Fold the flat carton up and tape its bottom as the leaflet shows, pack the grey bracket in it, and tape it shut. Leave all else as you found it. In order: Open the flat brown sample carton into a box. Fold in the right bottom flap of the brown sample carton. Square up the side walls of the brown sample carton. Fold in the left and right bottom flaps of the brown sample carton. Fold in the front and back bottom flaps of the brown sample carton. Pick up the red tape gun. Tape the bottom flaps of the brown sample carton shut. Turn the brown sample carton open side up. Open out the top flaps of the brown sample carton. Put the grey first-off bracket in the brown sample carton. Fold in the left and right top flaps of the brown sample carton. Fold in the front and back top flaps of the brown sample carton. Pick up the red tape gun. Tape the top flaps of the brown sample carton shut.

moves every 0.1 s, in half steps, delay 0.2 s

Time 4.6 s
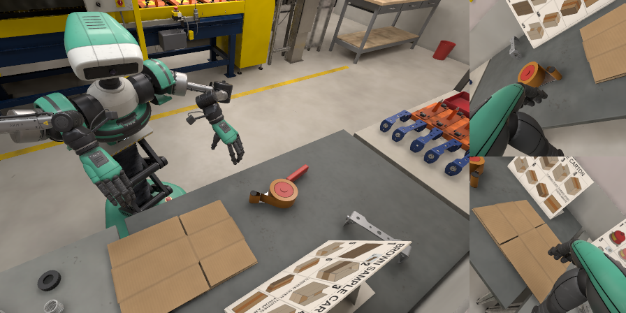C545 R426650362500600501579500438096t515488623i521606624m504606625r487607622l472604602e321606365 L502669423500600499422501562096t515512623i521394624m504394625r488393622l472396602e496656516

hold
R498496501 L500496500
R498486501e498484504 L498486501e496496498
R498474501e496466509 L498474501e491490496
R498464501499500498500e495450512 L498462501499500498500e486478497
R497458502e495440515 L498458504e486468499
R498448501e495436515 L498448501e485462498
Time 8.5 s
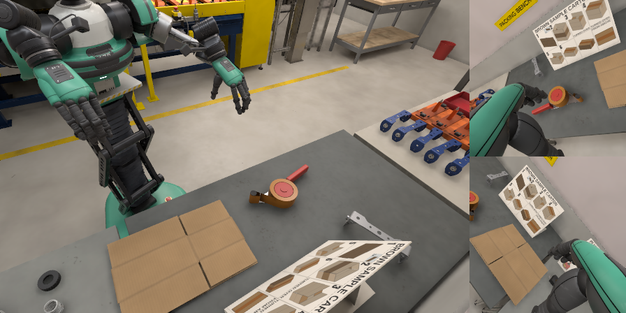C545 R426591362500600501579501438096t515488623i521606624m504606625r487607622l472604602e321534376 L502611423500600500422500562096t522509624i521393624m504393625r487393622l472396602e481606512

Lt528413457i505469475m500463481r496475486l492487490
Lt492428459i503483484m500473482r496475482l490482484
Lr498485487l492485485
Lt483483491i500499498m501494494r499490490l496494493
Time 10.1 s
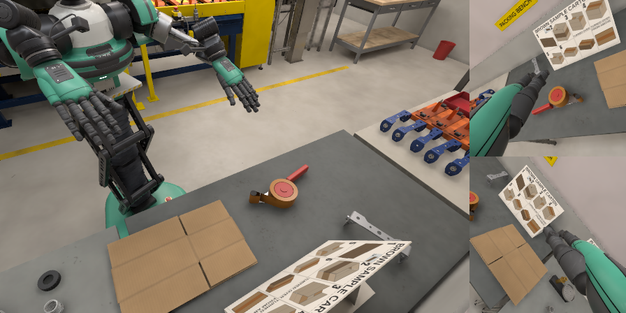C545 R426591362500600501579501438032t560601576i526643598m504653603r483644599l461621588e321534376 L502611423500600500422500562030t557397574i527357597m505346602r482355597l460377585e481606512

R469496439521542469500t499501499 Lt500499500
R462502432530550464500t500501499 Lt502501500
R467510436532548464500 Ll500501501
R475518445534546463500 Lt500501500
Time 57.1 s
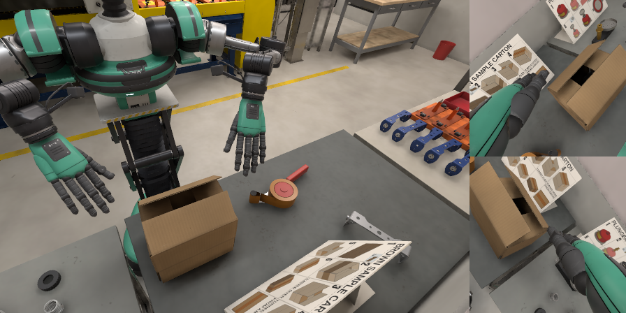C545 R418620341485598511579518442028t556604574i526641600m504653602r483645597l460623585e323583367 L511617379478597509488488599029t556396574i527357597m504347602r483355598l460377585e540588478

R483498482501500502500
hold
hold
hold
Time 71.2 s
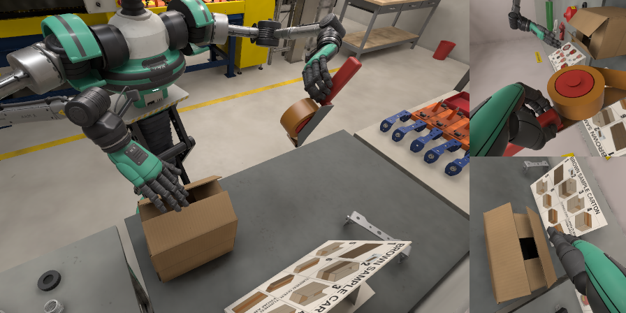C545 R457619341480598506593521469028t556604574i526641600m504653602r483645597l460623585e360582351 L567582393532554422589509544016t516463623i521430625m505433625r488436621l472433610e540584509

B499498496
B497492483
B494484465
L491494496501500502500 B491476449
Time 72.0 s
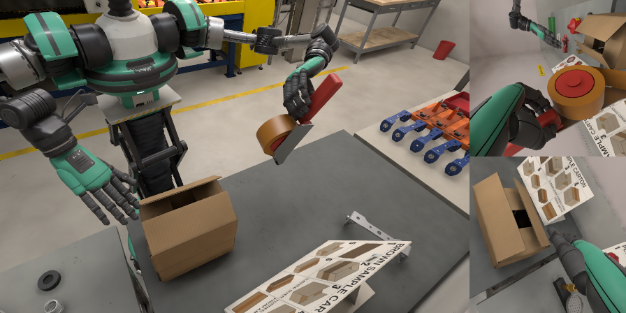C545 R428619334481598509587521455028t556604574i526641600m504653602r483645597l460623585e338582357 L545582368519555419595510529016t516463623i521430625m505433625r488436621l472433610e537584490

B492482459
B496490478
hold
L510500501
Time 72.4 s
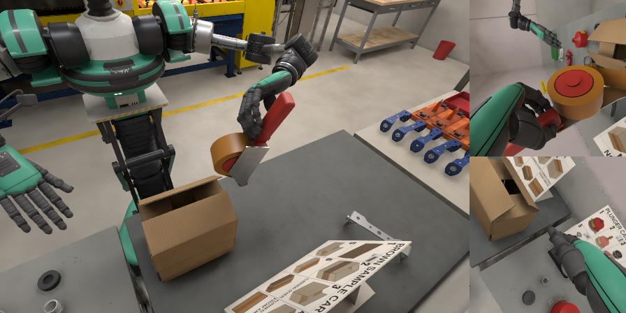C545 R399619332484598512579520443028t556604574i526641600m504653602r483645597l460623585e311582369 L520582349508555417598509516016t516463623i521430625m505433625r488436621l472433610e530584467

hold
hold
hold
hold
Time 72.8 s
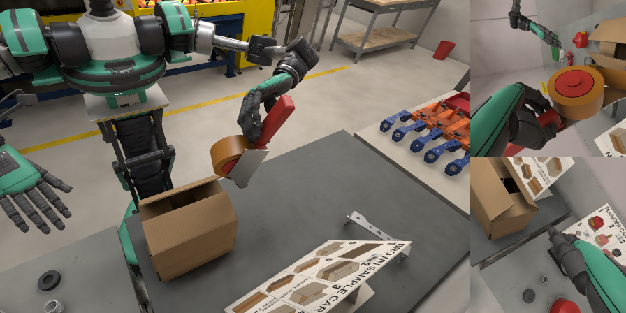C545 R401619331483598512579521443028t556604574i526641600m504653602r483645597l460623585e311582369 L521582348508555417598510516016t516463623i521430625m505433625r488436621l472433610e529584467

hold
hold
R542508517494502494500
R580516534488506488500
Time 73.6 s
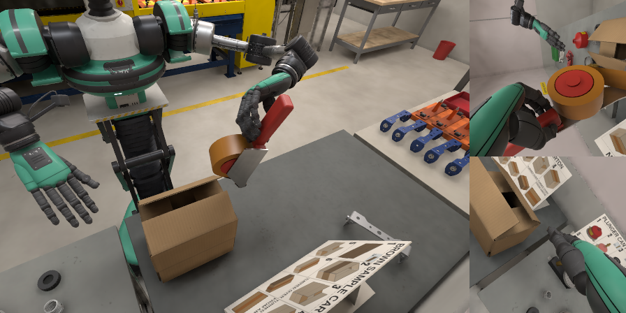C545 R416622337491599505579510439028t556604574i526641600m504653602r483645597l460623585e316585365 L521582348508555417598510516016t516463623i521430625m505433625r488436621l472433610e529584467

R600522543485508483500e577532468 Lt503476489i498515495
R600522543485506483500
R600520543486506485500
R600522543486506485500
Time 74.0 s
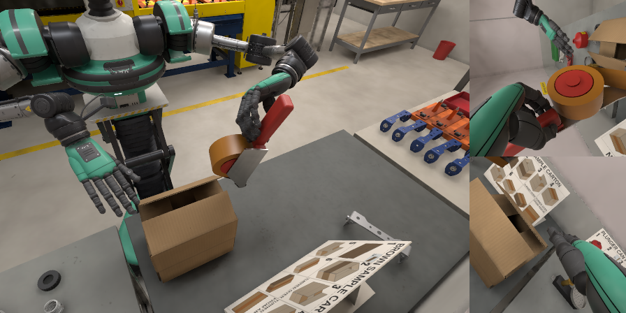C545 R440627346503600495575494434028t556604574i526641600m504653602r483645597l460623585e335594356 L521582348508555417598510516016t516463623i520430625m505433625r488436621l472433610e529584467

R600522543486506485500
R600524543485506483500e599534499
R601522540485508483500e601530505
R598524540485508483500e599530514
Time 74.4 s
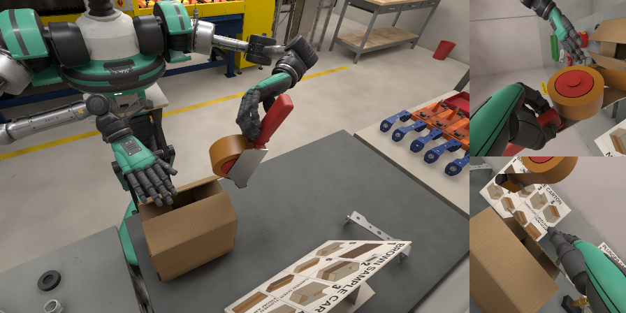C545 R458631354512598487571482432028t556604574i526641600m504653602r483645597l460623585e350600354 L521582348508555417598510516016t516463623i519431625m505433625r488436621l472433610e529584467

R590532537486506485500
R577546531485504483500
R550570517484502484500 L499496505
R525586504482502485500e507542524 L500496512498498501500
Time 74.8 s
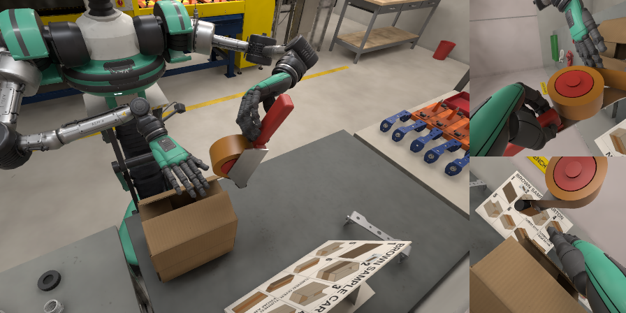C545 R478636361522595477565468431028t556604574i526641600m504653602r483645597l460623585e370606356 L521582348508555417598510516016t516463623i519431625m505433625r488436621l472433610e529584467

R505584497487500489500e494534517 L507492535489490502500t502476490i501514496m500510496
R498568497493500492500e491524512 L514488564479482501500
R497554499 L520486588472474500500
R497548502 L519486595472472500500
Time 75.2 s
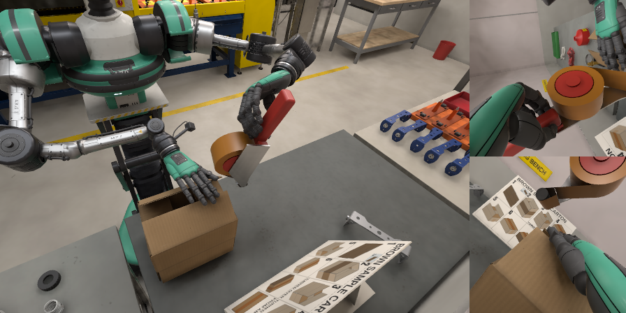C545 R484652362530590468561456434028t555604574i526641600m504653602r483645597l460623585e374614361 L522581352512551415597511520016t516463624i520431625m504433625r488436621l472433610e530585471

R498546501 L506488578474474499500
R496546498i501501498 L486490548480480498500
R498544497i501500498 L456494508490488494500
R498540497i501500498 L430494476500496493500
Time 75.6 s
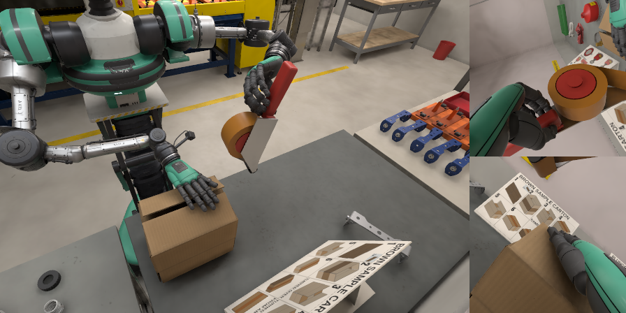C545 R484660362532589467560454435029t555604574i526643597m504653602r483645597l460623585e373618363 L525578370529534410592515535016t515464624i521432624m504433625r488436621l472433610e527581498

R496534498i501500498 L412496457504500491500t504474489i499512497m500509496
R496528498t501499501i501500498 L405498449506500490500
R496522498i501500498 L401500447503500493500
R495522499t501498502i501500497 L400502445502500496500
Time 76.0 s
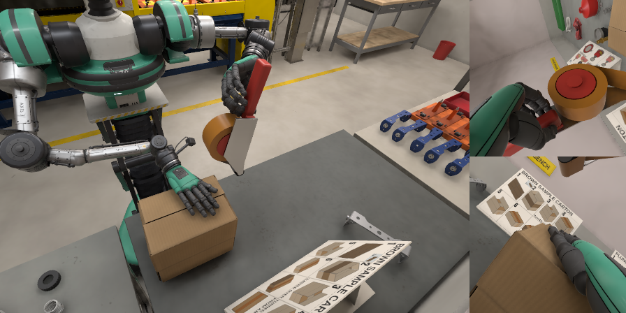C545 R484666362532589467560454435029t555605573i527644597m504654602r483645597l460623585e373621365 L511578365534532411592509538016t515464624i520432624m504433625r488436621l472433610e527580498

R495524499t502498502i501501496e503498498 L400506445
R496526498t502498502i500500497r500499501e504498500 L400510445e501524400
Ri500500497 L402512444500500500500e494524396
R496526498t503498502i499499502 L403510446
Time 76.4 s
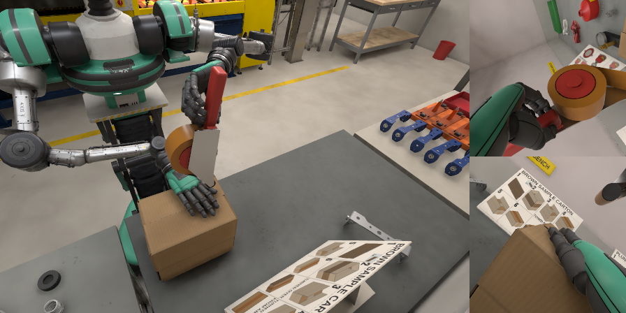C545 R484666362533589467560454435030t554605574i528644594m505655601r483646596l460623584e374621365 L491579354535532412592506539016t515464624i520431625m504433625r488436621l472433610e530586480

Ri499499504r499498502l500499502 L403514446502500499500
Ri499499503r499498503 L405512445
Rt503498501i500499502m500498502 L404512443
Ri500499502l500498502 L406514444500500500500
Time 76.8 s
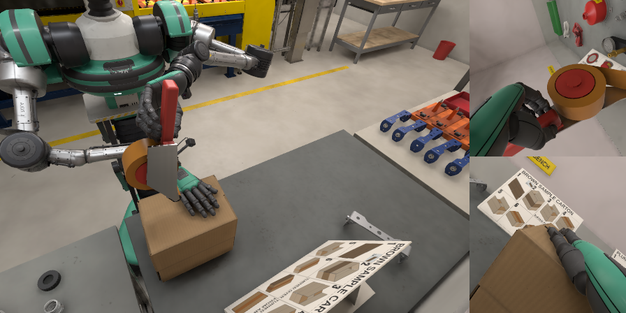C545 R484666362533589467559454434031t555604575i527645595m504655600r482646596l460624584e374621365 L468581343535532412592504539016t515464624i520431625m504433624r488436621l472433610e525592453

Ri500499502m500497503l500497503 L415522451
Rl500498502 L430534460501500497500
Ri500498502l500499501 L453554472
L474570483
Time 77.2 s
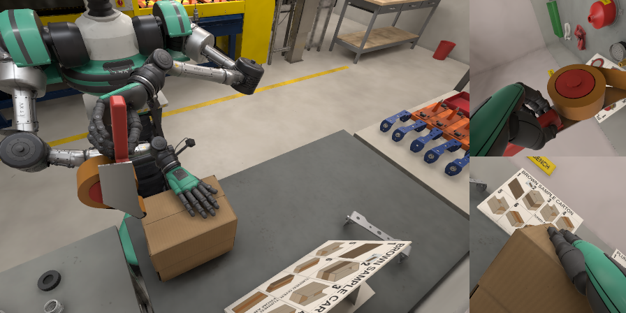C545 R484666362533589467560454434030t555604574i527644596m504654601r482645597l460622586e374621365 L450586333536532412592504539016t515464624i520431625m504433624r488436621l472433610e515596436

Rt503498501 L491588493
Rl499500500 L502596499
Ri499499502 L508600502
L509594504
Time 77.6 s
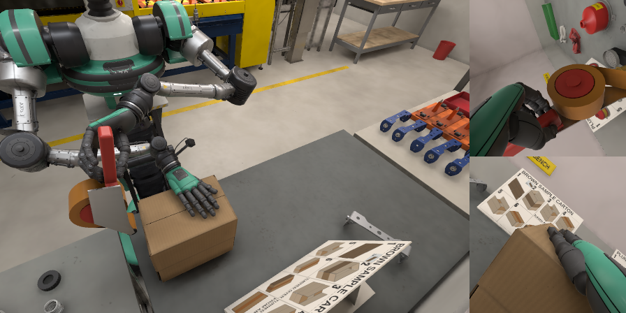C545 R484666362533589467560454435030t555604574i527644596m504654601r482645597l460623586e374621365 L446600331536532412592503539016t515464624i520431625m504433624r488436621l472433610e512603435

Rm500497503 L508560502
L505522501
Ri499498502m499497504
Rt503498501m499497504l500499500
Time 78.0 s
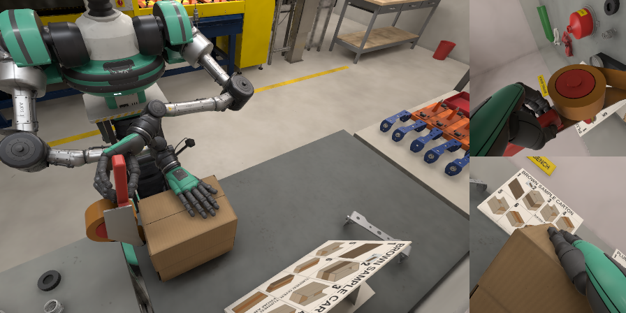C545 R484666362533589468560454435030t555604574i527644597m505653601r482645597l460623585e374621365 L447615331536532412592503539016t515464624i520431625m504433624r488436621l472433610e511613441

Rr500498501
Rt502499501i500499501
Rr500498502l501499501 L503500498
Rt503498501 L504500495
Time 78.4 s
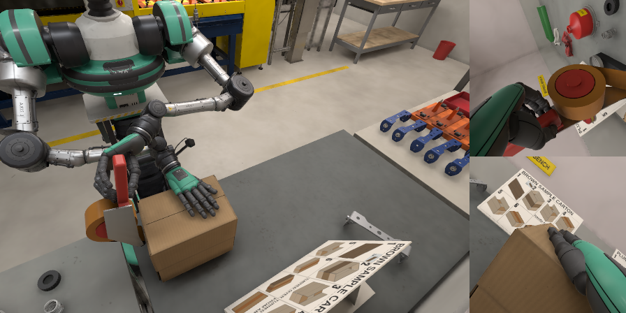C545 R484666362533589467560454435030t555604574i527644597m505654602r482645597l460622585e374621365 L447615332536532412592503539016t515464624i520431625m504433624r488436621l472433610e511613441

Ri500498502
Rr501497503 L502498496t502475489r500506498
L503498498
Rt502499501
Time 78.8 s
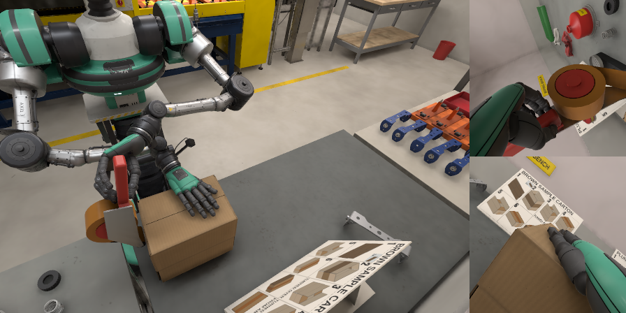C545 R484666362533589467560454435030t555604574i527644597m505654602r483645597l461622585e374621365 L447615331536532412592503539016t515464624i520431625m504434624r487436621l472433610e511613441

Rt504498501r500497504 L510500506497498502500
Rt503498501l499500501 L522502513498492504500
Rr500497503 L523502515501490497500
Rr500498503 L517500509506494487500
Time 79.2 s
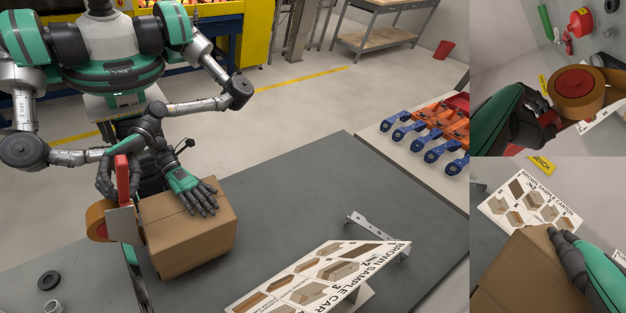C545 R484666362533588467560453435030t556604574i527643597m504653602r482645597l461622585e374621365 L448615332537531412592503540016t515464624i520431625m504434624r487437621l472433610e511613442

Rt502499501l499500500 L508498502512498477500t501475489r501502499
L504500500516500472500t500474489i501515496m501509497r501504498
Rt503498501r499498501l500501500 L503500498516500472500
Rr500498502 L506500499516500472500t496475489i501517495r500502499l500501500
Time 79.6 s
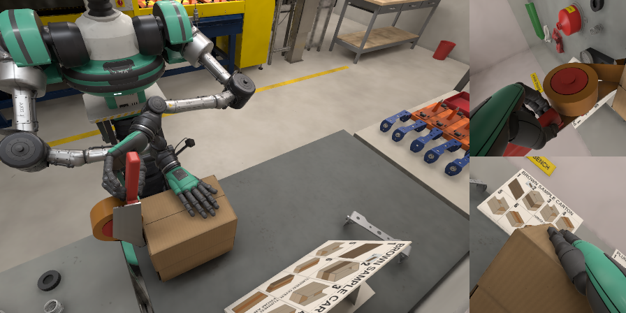C545 R484666362533588467560453435029t555604574i527643597m504653602r482645598l460623585e374621365 L451615334543532416590491543016t518463624i519430625m504434624r488439620l472433610e512611442

Rr500499501 L506500499516498472500t494475489i500518495r500498502
Rr500497502 L504502500516498472500
Rt502499501r500497502 L506502499515498477500t490475488i501519495
Rt501499501 Lr500498501
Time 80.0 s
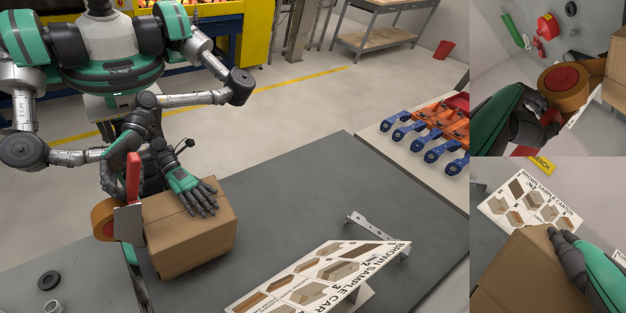C545 R484666362533588467560453435030t555604574i527643597m505653602r482645597l460623586e374621365 L451615334549531419586470541015t523462624i519428625m505436624r488440620l472433610e512605436

Rt502499501r500498502l500501499
Rr500499501 L507502500t487475488r500498501
Rl500501498 L507502500502498496500
Ri500498502l500501498
Rr500499502 Lt486474487i503520495
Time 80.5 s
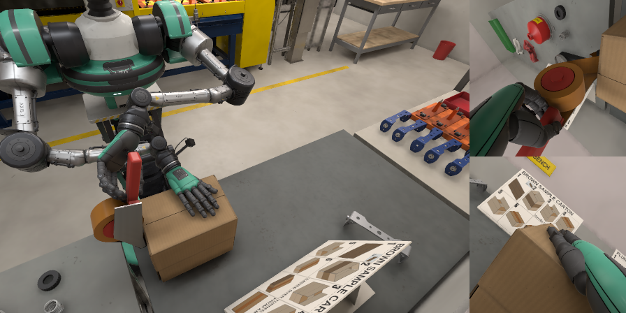C545 R484666362533588467560453435030t556604574i527643597m504653602r482644597l460623585e374621365 L451615334551531420584463540015t524462624i518428625m505436624r488438621l472434610e510602433

Rl500501499 L508496498
Ri500498503m500496503 L508486498502498496500
Rr500497503 L508476498503498493500t485474487i502519496m500506498
Rl499502497 L507470500
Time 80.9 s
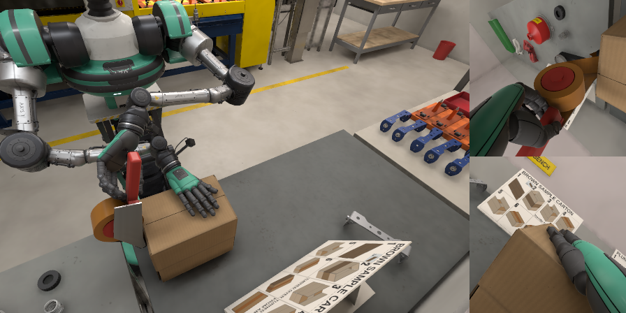C545 R484666362533588467560453435030t556604574i527643596m504654602r482645597l460623586e374621365 L451615334551531420584462539015t524462624i519428625m505436624r488437622l472434610e510602432

Ri500498502m500495505l499501498 L505470501503500493500
Ri500499501m500496504r500497504 L506472499
Ri500499502r500498503 L506478499504498495500
Rr500497504l500500499 L506488499
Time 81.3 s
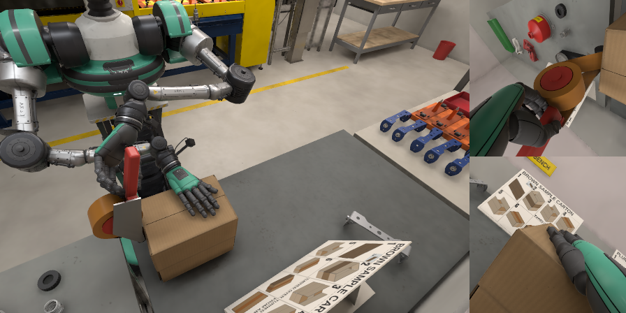C545 R484666362533588467560453435029t556604574i527644597m504653602r482645597l460624584e374621365 L451610334552530420583461539015t524461624i518426625m504436624r488437622l472434610e510599431

Rt501499501r500498503 Lt484476487i504521495m501507497
Ri499497503m499497504
Ri499496504r500498502
Ri499497503m499497505l500501498 L506500499498500504500
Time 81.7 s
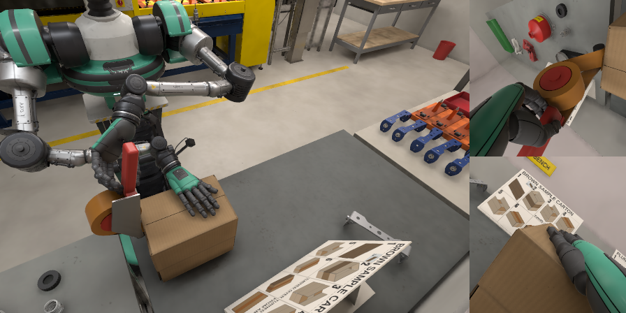C545 R484666362533588467560453435029t556604574i527644597m505653602r482645598l460622586e374621365 L451607334553531421583460539015t524460623i518426625m505435624r488437622l472434610e510597430

Ri499499501r500497503 L506498499490500518500
Rm499498503r500499501l500501497 L506498499484500528500e513524530
Rm499496504 L505496497482500532500t484475487i502523494
Rm500495505l500502497 L503490498481500535500
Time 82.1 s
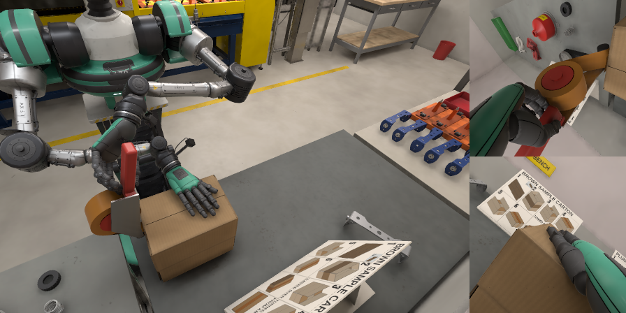C545 R484666362533588466560453435029t556604575i527643597m504653603r483644599l460622587e374621365 L451607334551531420585466540015t523460623i520426626m505435625r488437622l472434610e511599432

Rt501499501i500499501m500496504r500499500l500502496 L503486498481498535500i500521495
Rm500498502r500499500l500503495 L500478496487498522500
Rt500499501r500499500l500503494 L493474492498500501500t490475487i499518495m500511496
Rm500498502r500499499l499503496 L487474489509500480500r500502499
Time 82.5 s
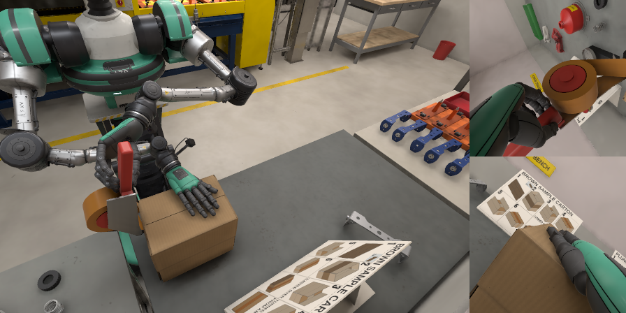C545 R484666362533588466560453435029t556604575i526643597m504653603r483644599l460622586e374620365 L450606333543532416590494543016t517461624i522427625m505432625r488437622l472434610e512606438

Ri500499501r499499499l499501498 L483482487517500469500r500504498
Rm499498502r499500498l499501498 L487490489516500472500
Rt502499500r499501497 Li500509497m500510496r500509497l499504499
Rm499498502r498502496l500501498 L502498499502500496500
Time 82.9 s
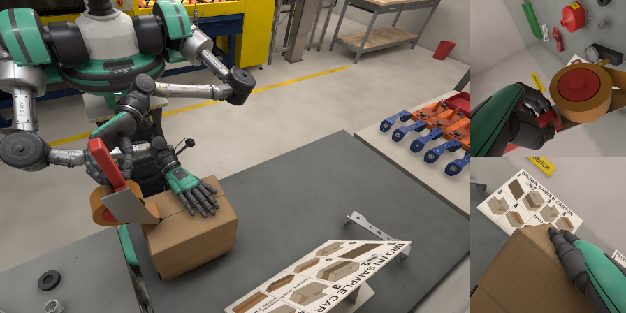C545 R484666362533588467560453435029t554604575i527643597m505653602r483644598l460624585e374620365 L448601332546531417589485543016t509464624i522433624m505432625r487432622l472431610e510601432

Ri499499501r498502495l500500499 Lt500472487
Rt503499501r498503494
Rr498503494 L493508492496498500500
Rm498498502r499503493 L477522485486494499500t501472487i499510497r501507498l500501500
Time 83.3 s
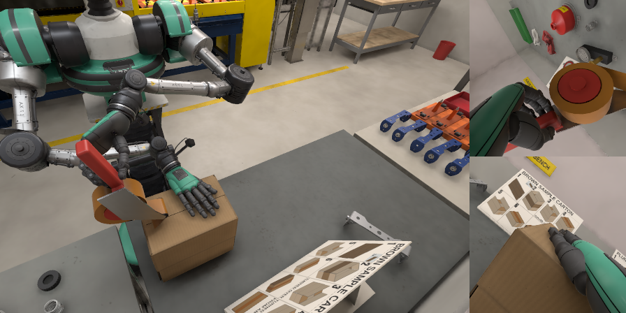C545 R484666362533588467560453435029t553605574i527644597m505653602r482646597l460622586e374620365 L447601331548531418588477543016t510464624i523433624m506433625r487433622l471433609e509598430

Rt502499501r500503496l500501498 L470532485482494501500
Rr501499501 L480530491
Rt502498501m500498503r501496505l501501498 L495520496
Rr501496505l501501497 L504510500500500500500t502472487i499511497
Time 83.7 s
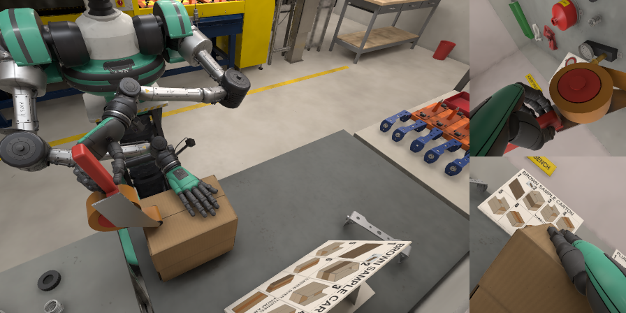C545 R484667362533589467560454435029t556604574i526644596m504654601r481648592l460622586e374620365 L443604330550525417586480547016t511464624i523432624m506433625r487433622l471433609e506603428

Rl500501497
Rt502499501l500502496 Lt504471488i499509498l500504500
Rt501499501m499498502l499502495
Rt502499501i499498502l499503495 L503502498t506471487
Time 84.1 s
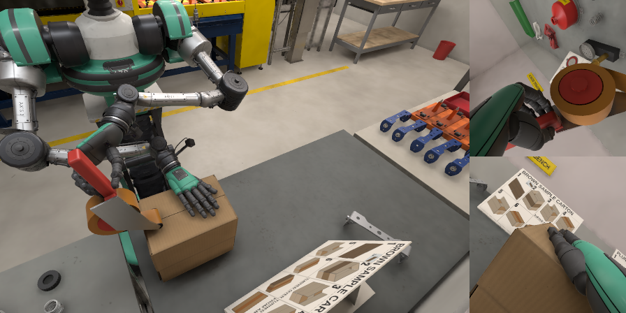C545 R484666362533589467560454435030t555604574i527644596m505654602r482645597l461623586e374620365 L442606329551524417586481547016t510464624i522433624m506433625r487432622l471432609e505605429

Rl499503494 L502504496
Rt502498501m499497503r500499502l499502497 Lt506471487l500502499
Ri500498503m500497503l499501498
Rr500499501l500501499 L503504498t507470487l500503499
